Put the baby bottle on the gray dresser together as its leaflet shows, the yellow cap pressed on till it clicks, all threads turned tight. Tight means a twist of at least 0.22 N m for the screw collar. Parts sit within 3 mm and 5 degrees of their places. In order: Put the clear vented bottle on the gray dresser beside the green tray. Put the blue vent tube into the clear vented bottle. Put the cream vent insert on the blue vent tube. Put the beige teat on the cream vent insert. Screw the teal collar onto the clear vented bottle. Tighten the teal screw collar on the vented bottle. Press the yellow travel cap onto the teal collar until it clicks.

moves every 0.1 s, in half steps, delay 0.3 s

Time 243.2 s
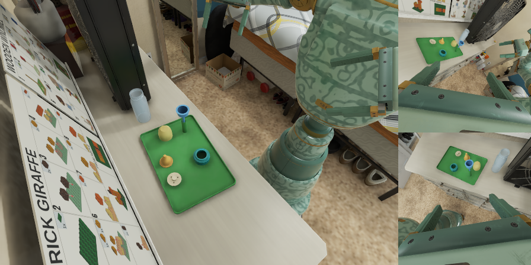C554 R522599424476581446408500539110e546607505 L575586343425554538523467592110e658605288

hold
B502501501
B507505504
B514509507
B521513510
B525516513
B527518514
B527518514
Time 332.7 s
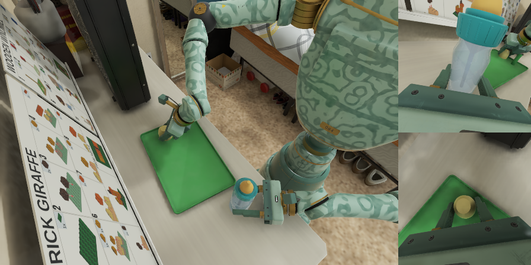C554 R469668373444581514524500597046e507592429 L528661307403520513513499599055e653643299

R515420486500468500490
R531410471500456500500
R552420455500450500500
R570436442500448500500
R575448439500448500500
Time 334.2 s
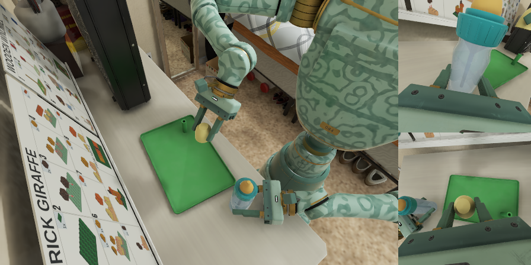C554 R505629342462581456426501567045e506578434 L528661307403520513513499599055e653643299

R571484436500462500500
R549492455499476498500
R527500476499486498500
R513502487
R506500494
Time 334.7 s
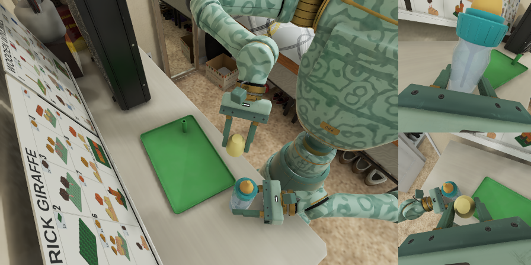C554 R526620324484581444404501529045e506574419 L528661307403520513513499599055e653643299

R504498495500498500500
hold
hold
hold
hold
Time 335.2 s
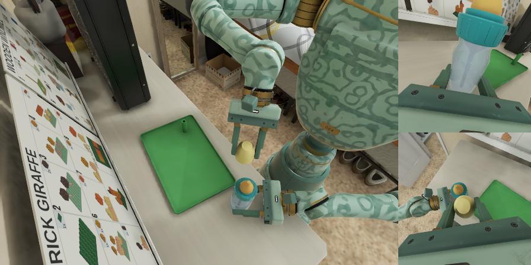C554 R530620320488581443403502523045e506574415 L528661307403520513513499599055e653643299

R501500487
R504502472
R504502455
R504502443
R505508440
R505516447
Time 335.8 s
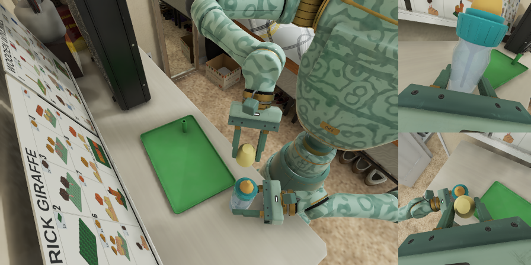C554 R530620317488581443403502522045e506574412 L528661307403520513513500599055e653643299

R503534467
R501546487
R500542500497500499500
R499530503
R501520502
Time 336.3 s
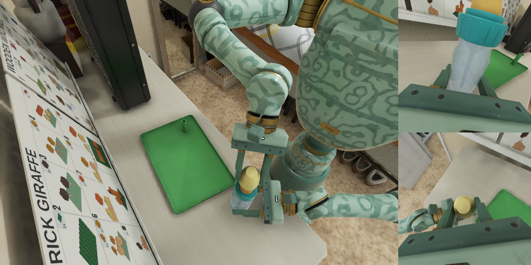C554 R531624304488581443403502522045e508577400 L528661307403520513513499599055e653643299

R500516500
R500516500
R501516502
R501518502
hold
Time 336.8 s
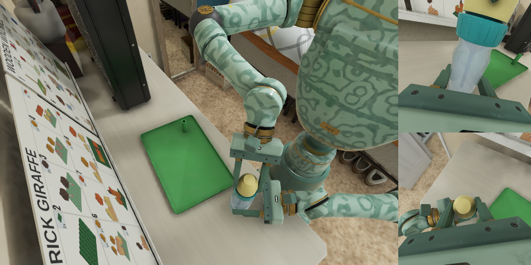C554 R531632304488581442403502522048e508582400 L528661307403520513513499599055e653643299

R501510502
R501504502
R501498502
R501494502
hold
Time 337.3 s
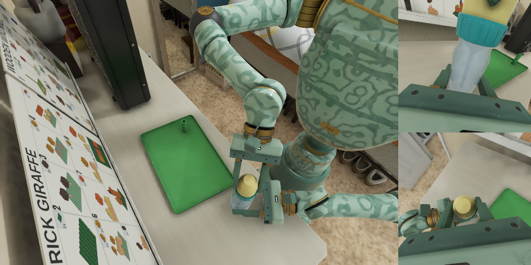C554 R531632304488580441403502522049e508582400 L528661307403520513513500599055e653643299

hold
hold
R501500502
hold
hold
hold
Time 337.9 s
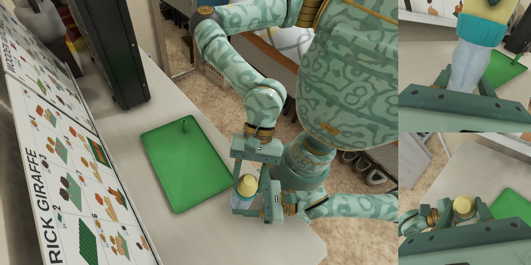C554 R531632304488581442402502522049e508582400 L528661307403520513513500599055e653643299

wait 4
R500500500500500500527 L500500500500500500535
hold
hold
hold
R502494503 L504498500
R503480508 L518496498
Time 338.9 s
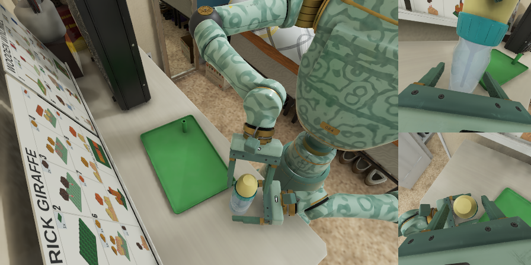C554 R531632303488581442402502522076e508582400 L528661307403520513513500599090e653643299

R503462517 L536494496
R509438532 L561482495
R512420545 L578468493
R512414556 L580446492
R512424556 L565436494
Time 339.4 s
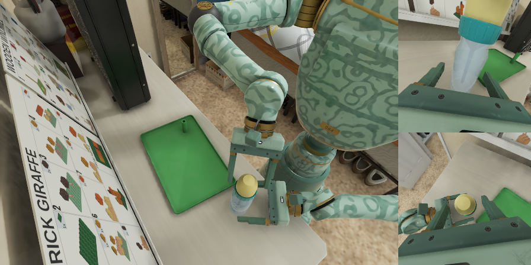C554 R531627306489581442403502522076e508580402 L533660306403520513513500599090e657644299

R510444546 L545444496
R505464530 L527462497
R504482514 L512482500
hold
L500498500
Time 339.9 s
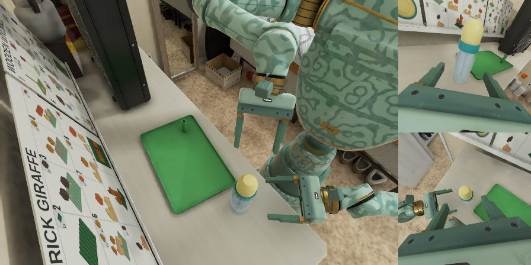C554 R534608318489580441402502522076e506569412 L549647305403520513513500599090e674645298

R500500500
hold
hold
hold
hold
